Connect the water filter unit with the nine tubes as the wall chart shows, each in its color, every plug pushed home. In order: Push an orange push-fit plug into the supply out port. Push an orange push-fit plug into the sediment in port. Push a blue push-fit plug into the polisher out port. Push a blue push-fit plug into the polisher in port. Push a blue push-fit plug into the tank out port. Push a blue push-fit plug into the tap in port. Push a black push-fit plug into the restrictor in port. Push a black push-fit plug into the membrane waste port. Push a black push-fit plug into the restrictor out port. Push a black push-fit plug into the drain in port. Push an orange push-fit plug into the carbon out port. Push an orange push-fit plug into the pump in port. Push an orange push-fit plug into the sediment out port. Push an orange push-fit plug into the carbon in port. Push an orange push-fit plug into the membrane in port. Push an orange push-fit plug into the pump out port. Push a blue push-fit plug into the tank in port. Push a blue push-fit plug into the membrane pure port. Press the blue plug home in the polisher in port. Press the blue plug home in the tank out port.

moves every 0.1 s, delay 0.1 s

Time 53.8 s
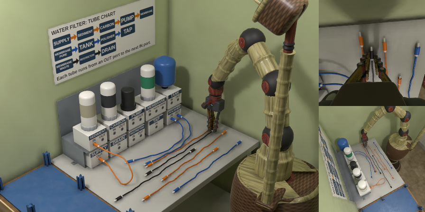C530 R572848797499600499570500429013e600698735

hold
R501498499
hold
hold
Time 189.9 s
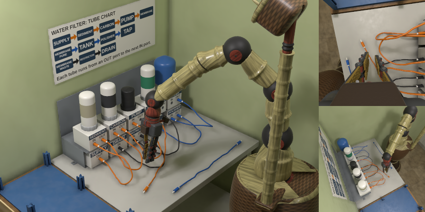C530 R487822693488599488428500570020e577689686

R496521462498477501500
R499515475498484501500
R500507488499492501500
hold
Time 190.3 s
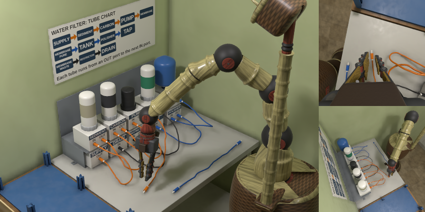C530 R485832677493599484409500541020e569694682

hold
hold
hold
hold
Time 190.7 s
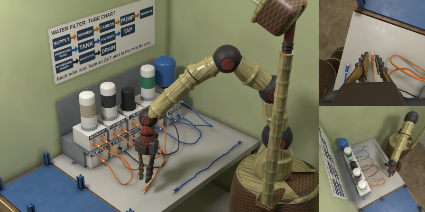C530 R485833676493598484408500539020e568694681

R502498500
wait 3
R503507506
R505516511500502500500
R507524514500503500500
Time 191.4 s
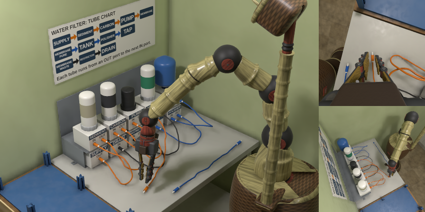C530 R485834676493598484408500539020e568694682

R506525514
R506524509500501500500
R503519504
R502513500
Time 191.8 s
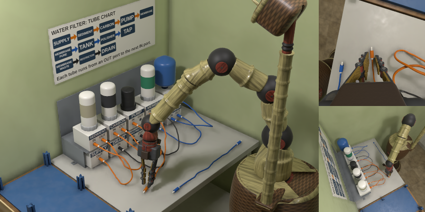C530 R487845682493598484409501542020e563699684

R502509500
R502504500
hold
R501501500500501501480
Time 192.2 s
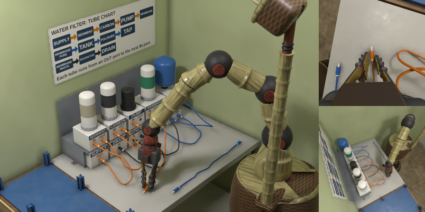C530 R487849682493598484409501542020e561701685

hold
hold
hold
hold
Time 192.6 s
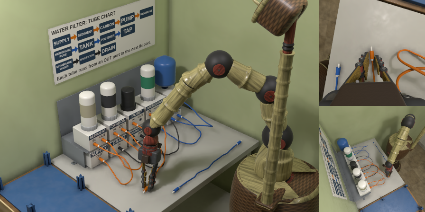C530 R487849682493598484409500543020e561701685

hold
hold
hold
hold
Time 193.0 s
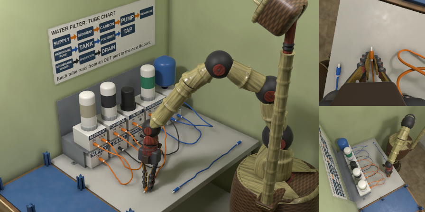C530 R488849682493598484410501543013e561702685

hold
hold
hold
hold
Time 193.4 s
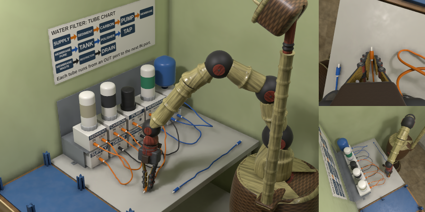C530 R488849682493598484410500543012e561702685

hold
R504492503500502500500
R509482507500506500500
R521470516500515501500
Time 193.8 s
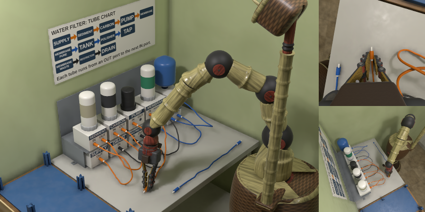C530 R488849682493598484410500543012e562701685

R532464524500524500500
R537460532500530500500
R536460538500534499500
R532461543500535498500
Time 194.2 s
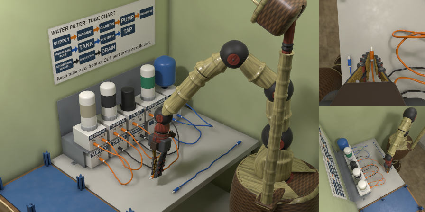C530 R499835692487598487428499569012e579690686

R527463548501535498500
R521466553501535498500
R515468556501535499500
R509472560501535499500
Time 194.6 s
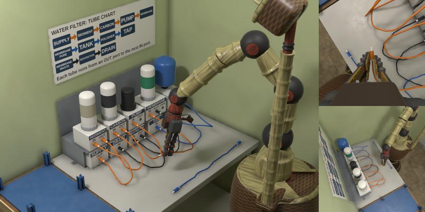C530 R510820711482598494471500596012e596682688

R502475562501535499500
R493481562501535499500
R483487560501535499500
R472496555501534499500
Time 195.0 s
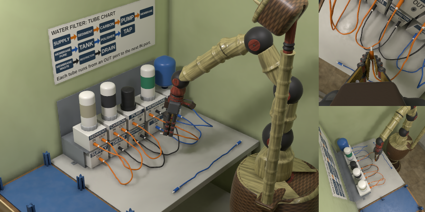C530 R511810736483598502521501598012e597680693

R464504549501532499500
R462511541502525500500
R466514534502517501500
R474515526501510501500
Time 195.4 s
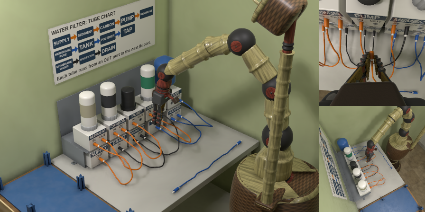C530 R497811757487599509561500579012e582687704

R481512520501505501500
R490507511
hold
hold
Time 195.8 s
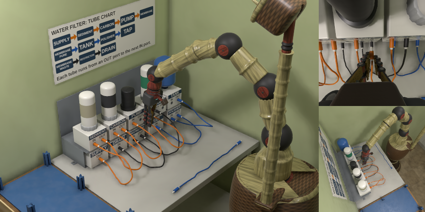C530 R488817766488599512568500573012e573693710

hold
hold
hold
R497498505
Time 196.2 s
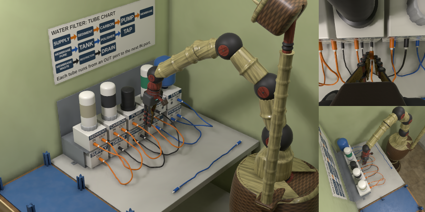C530 R488817765487598512568500573012e573693710

R493497509
R492497510499501500500
R493499509
R493498508501500501500
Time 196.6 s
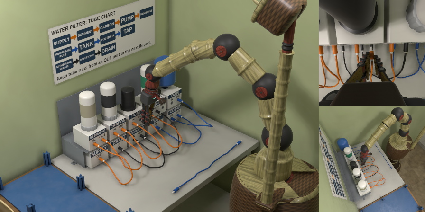C530 R485817768488599511568500573012e571695711

R494498507
R492497508502500503500
R488496512503500504500
R486496514503500504500
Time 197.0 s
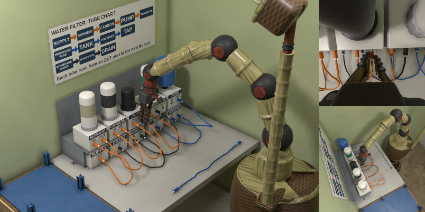C530 R483817770488599512569500573012e569697713

R484495516504499505500
R484495516
R488495512
R492496507503500504500
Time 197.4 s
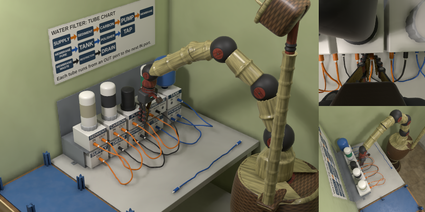C530 R482817772487598512568500573012e567699715

R498496502501500502500
R502497499500501501500
R505498496500501500500
R505498496
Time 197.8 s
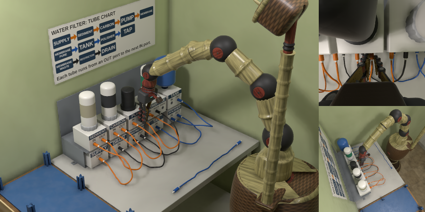C530 R482817772487598512568500573012e568698714

hold
R505498496499500500500
hold
hold
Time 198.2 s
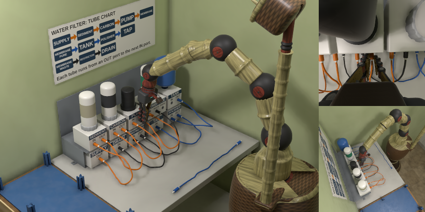C530 R482817772487598512568500573012e569697713

R505498496499500499510
R505498496499500499508
hold
hold
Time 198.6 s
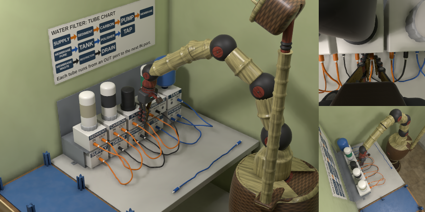C530 R482817772487598512569500573012e569696713

hold
hold
R501498501
R506490498
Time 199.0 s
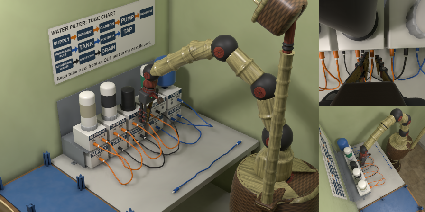C530 R483817770487599512568500573020e569696713

R513480494500501500500
R527474491500506501500
R542477492500511500500
R555487497500517500500
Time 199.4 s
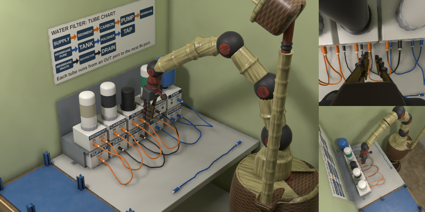C530 R490810767488598512573501569020e575692709

R562499502500521500500
R565506504499523499500
R565505505499523499500
R566505504500524499500
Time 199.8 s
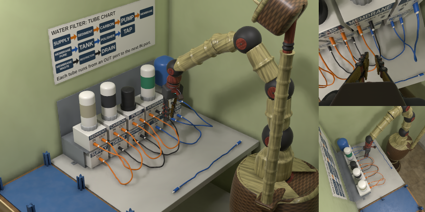C530 R516809768491598515590501544020e590684704

R567504504500524499500
R567505504500524498500
R565505504500524499500
R565508504500524499500
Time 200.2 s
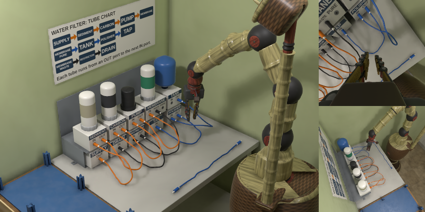C530 R544812770497599517599501511020e603680699

R565511504500524499500
R565514503500524498500
R564517503500524498500
R562520503500524499500
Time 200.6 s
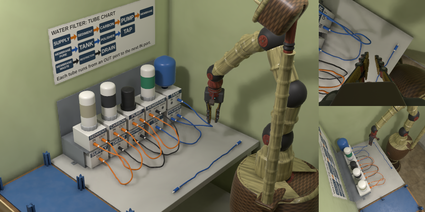C530 R571817772503599516597501476020e612679696

R560524503500524499500
R556525503500523498500
R550525503500521498500
R538520502500516499500
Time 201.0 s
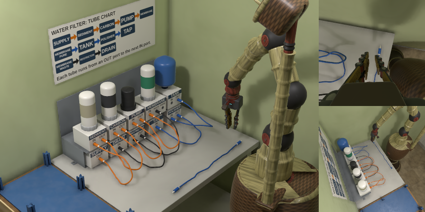C530 R595827773508599514584500445020e616681699

R526514501501511499500
R513507500
hold
R500498499500500499500
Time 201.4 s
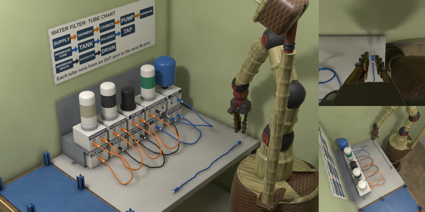C530 R604833774511599513576500435020e617683703

hold
hold
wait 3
R500499498
hold
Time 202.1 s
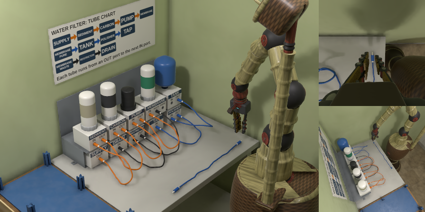C530 R604833774511599513576500435020e617683703

hold
hold
R497506495
R494515490
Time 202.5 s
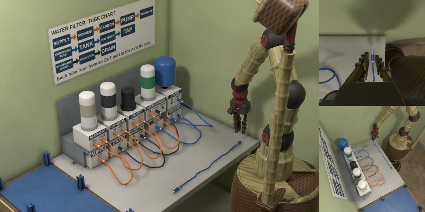C530 R604833773511599513576500435020e617683703

R492523486501501500500
R492526487
R495524491
R499518496
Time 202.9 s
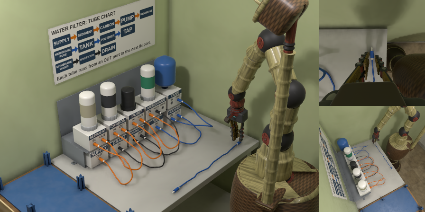C530 R600844769512598513575500434020e614687707

R500513499
R501509499
R501504499
R501502498500500500480
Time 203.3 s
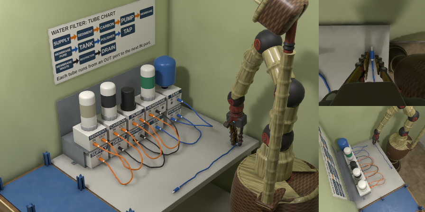C530 R600849768511598513575501434020e612690711

hold
hold
hold
hold
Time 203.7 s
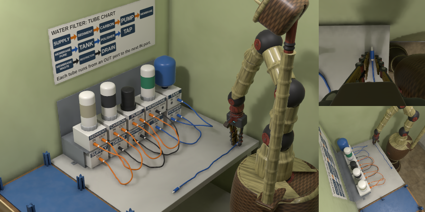C530 R600849769511598514575501434017e612690711

hold
hold
hold
hold
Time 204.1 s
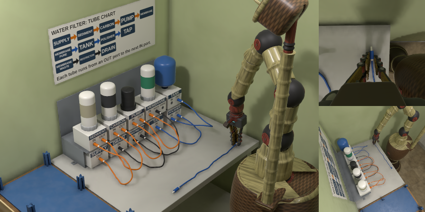C530 R600849769511598514575501434013e612690711

hold
hold
hold
R501490498
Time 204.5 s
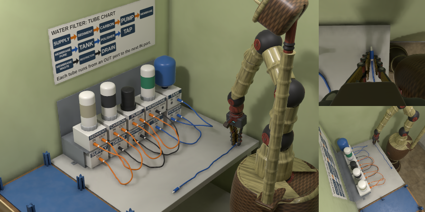C530 R600849769511598514575501434012e612690711

R498477500499499500500
R491459505500497500500
R483449508500495500500
R474445512499494500500
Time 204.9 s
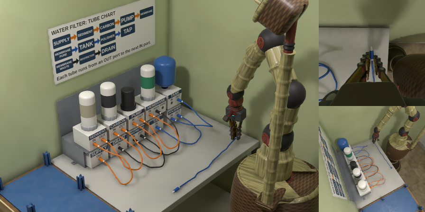C530 R597838770511598514577501436012e614686705

R467447515499492500500
R459454520499490500500
R452462522500489500500
R446472525500489500500
